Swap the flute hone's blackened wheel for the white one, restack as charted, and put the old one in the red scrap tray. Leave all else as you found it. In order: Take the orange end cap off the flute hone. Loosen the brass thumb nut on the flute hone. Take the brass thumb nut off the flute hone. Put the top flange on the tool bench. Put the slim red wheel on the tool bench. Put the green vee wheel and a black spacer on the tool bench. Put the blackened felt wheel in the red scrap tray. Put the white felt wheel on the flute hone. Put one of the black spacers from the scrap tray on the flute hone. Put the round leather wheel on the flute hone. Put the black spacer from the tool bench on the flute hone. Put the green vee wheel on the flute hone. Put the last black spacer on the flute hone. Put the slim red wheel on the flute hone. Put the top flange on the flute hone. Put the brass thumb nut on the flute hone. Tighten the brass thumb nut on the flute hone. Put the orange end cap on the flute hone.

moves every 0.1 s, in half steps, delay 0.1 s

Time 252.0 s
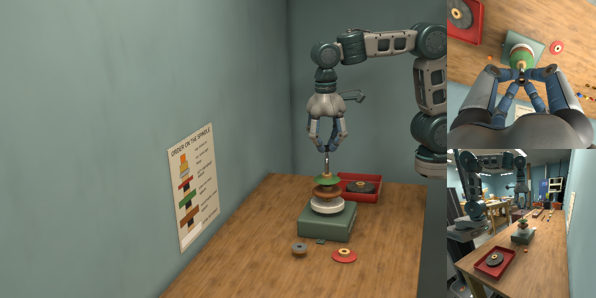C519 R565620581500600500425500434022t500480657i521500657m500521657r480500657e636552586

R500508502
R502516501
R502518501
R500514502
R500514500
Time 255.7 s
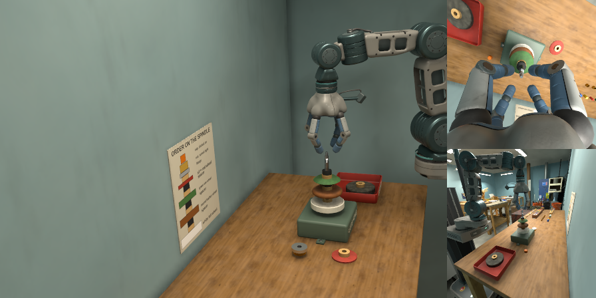C519 R565620581500600500425500434045t500468657i532500657m500532657r468500657e637552586

R505522417
R504548413
R503568419
R503578427
R505586435
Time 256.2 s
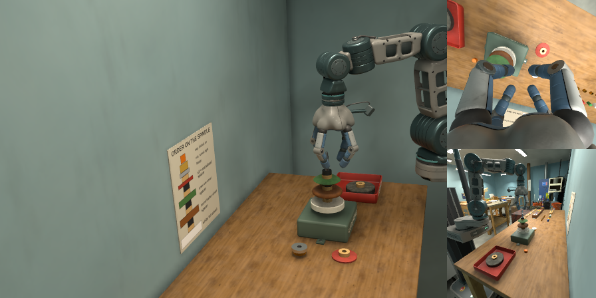C519 R566627560500600501425500434045t500468657i532500657m500532657r468500658e635552578

R504590441
R503594446498500500500
R502594450
R502596456
R501594461
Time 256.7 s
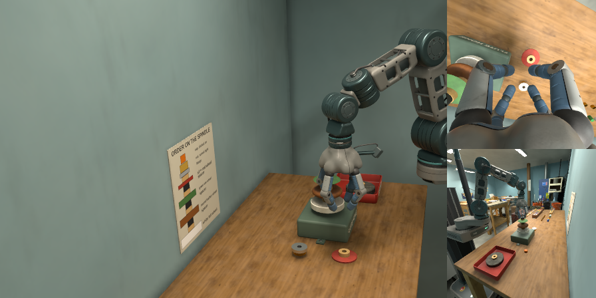C519 R566651544501600500425501434045t500468657i532500657m500532657r468500658e626554570

R501578471
R502556481
R502528491
hold
R500500500
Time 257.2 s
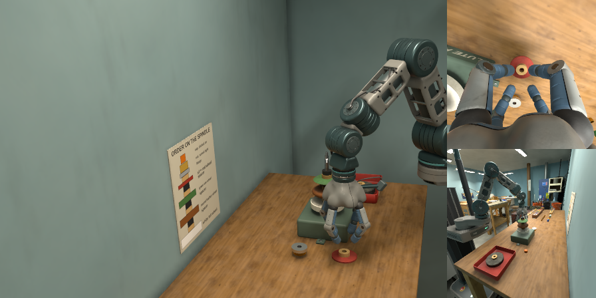C519 R567669537500600500425500434045t500468657i532500657m500532657r468500658e617559562

hold
hold
R500524500
R500548500
R500556500
